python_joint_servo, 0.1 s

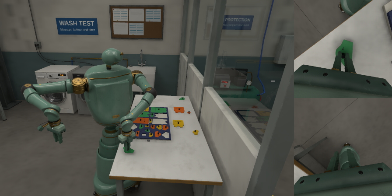R joints 73 99 -82 126 112 -92 -68, 300 -446 123, 0 0 -100, -83 -56 0, 26. L joints 90 -3 -115 70 115 -77 105, 465 -43 18, 0 0 -100, -16 99 0, 11. Torso joints 366. Base. Camera 1409 -444 827, -80 47 -39, 50 86 1
right.servo_j([1.282, 1.723, -1.425, 2.206, 1.956, -1.608, -1.194])
right.gripper.move(0.026)
left.servo_j([1.577, -0.050, -2.007, 1.229, 2.007, -1.338, 1.824])
left.gripper.move(0.011)
torso.move(0.366)
base.move(0.000, 0.000, 0.000)

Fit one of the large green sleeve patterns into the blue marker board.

right.servo_j([1.282, 1.723, -1.424, 2.208, 1.956, -1.609, -1.192])
left.servo_j([1.625, -0.016, -1.991, 1.293, 2.034, -1.366, 1.833])
left.gripper.move(0.000)
